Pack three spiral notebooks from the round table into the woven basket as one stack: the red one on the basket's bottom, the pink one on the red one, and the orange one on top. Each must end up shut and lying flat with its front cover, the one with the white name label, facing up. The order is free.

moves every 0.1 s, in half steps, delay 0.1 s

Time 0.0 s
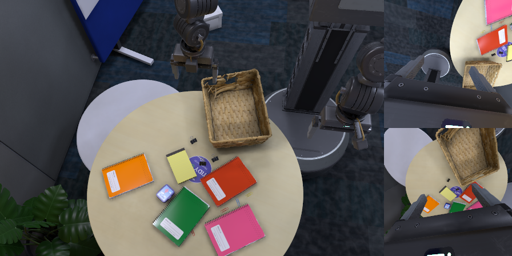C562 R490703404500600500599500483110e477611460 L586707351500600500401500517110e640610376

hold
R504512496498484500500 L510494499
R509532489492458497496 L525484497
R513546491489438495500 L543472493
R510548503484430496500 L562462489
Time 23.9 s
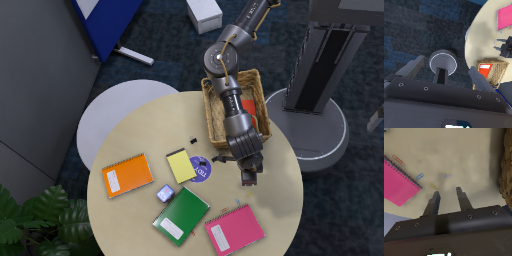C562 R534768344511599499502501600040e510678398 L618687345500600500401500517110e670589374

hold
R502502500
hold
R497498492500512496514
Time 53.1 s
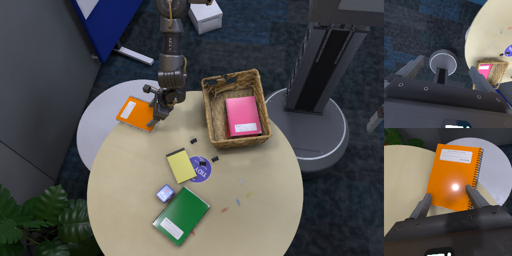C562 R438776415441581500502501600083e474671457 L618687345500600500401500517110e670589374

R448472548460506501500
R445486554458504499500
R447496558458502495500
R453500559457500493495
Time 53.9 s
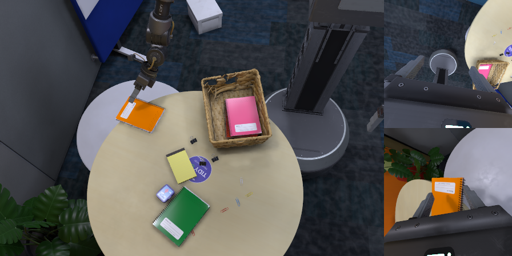C562 R421771436445574460510553584072e471659479 L618687345500600500401500517110e670589374

R515514530458498467500
R517518512466496468500
R513518495475498475500
R505518489484498482500
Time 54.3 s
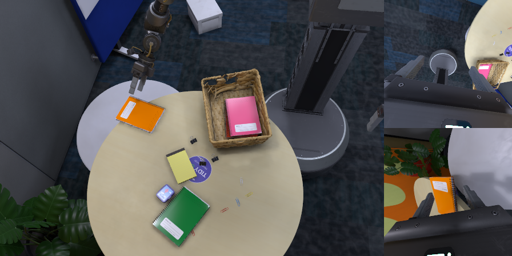C562 R423773442462569438524572565072e473668481 L618687345500600500401500517110e670589374

R501510490
hold
hold
hold
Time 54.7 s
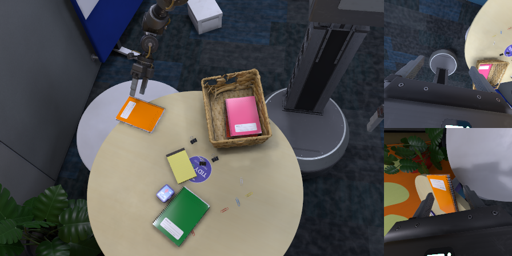C562 R424776440468567433529574560072e475675480 L618687345500600500401500517110e670589374

hold
hold
R498500500
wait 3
R485520476500496500500
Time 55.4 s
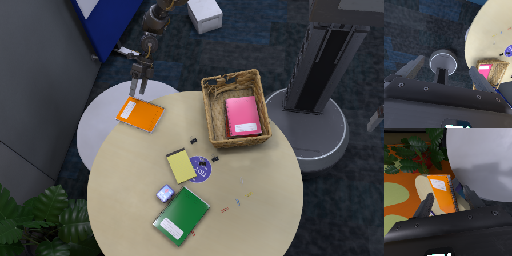C562 R423776440468567433529574560072e475675480 L618687345500600500401500517110e670589374

R471540454500494500500
R473544453500494500500
R484530468500498500460e534572482
R494512485500500500460
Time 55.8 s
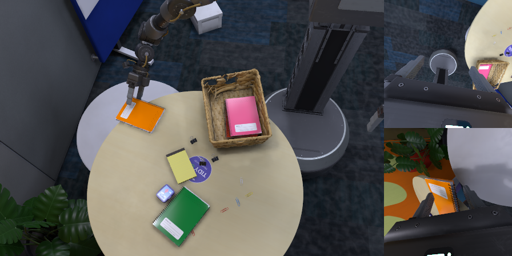C562 R419783433470567432527574561072e480687477 L618687345500600500401500517110e670589374

R499494494500500502460
R500490502500502502460
R500496500500502500460
R500500500500500500461
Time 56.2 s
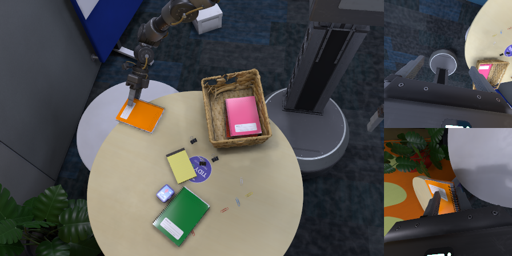C562 R418782432469567432527574561033e481690476 L618687345500600500401500517110e670589374

hold
R504514502
hold
hold
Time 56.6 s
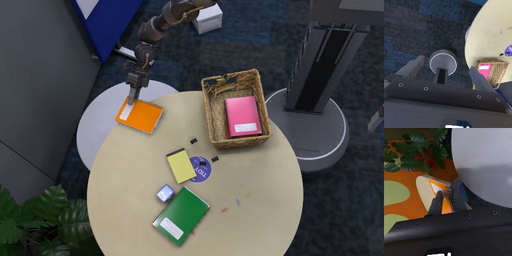C562 R418780431468564430525577558026e481691477 L618687345500600500401500517110e670589374

hold
hold
R502492500
R500464498
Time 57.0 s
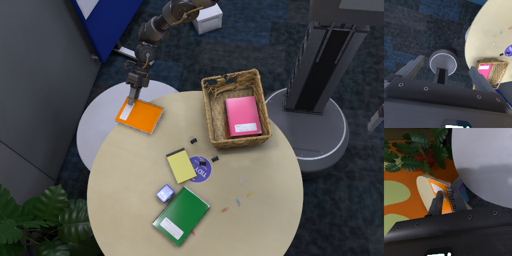C562 R418780431468563430526577558026e481691477 L618687345500600500401500517110e670589374

R493440487
R493434475509496495500
R508420465507480495500
R533410460507462495500
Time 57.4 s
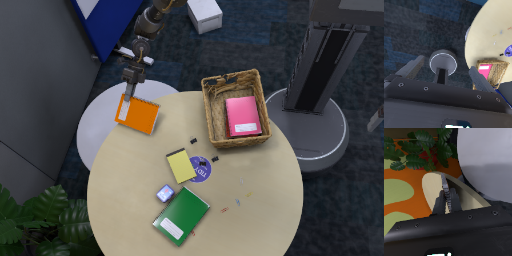C562 R417767427470565430525576560011e474673476 L618687345500600500401500517110e670589374

R560404449505448495500
R588408440503440494500
R608422434500436496500
R616432435498434496500
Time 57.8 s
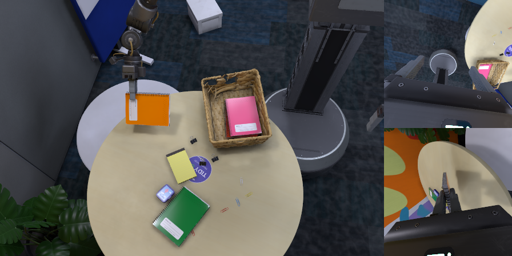C562 R430750417498568426504574568011e471655481 L618687345500600500401500517110e670589374

R622444440500434496500
R627452444500434498500
R633460451500434498500
R636464460500434498500
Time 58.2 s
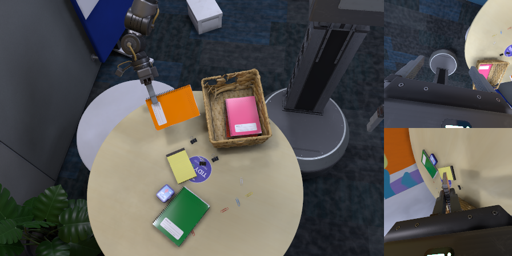C562 R455740405531568434475573563011e471647485 L618687345500600500401500517110e670589374

R639470468500436500500
R642474474498436500500
R641482480498434500500
R639486486498434500500
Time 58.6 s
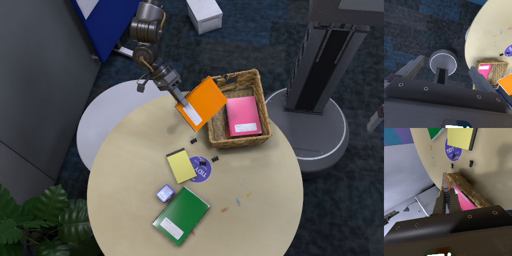C562 R483734399556568453449573546011e471648481 L618687345500600500401500517110e670589374

R640492494498434500500
R639496500498436500500e498536429
R632500503498438500500
R619504502498442500500
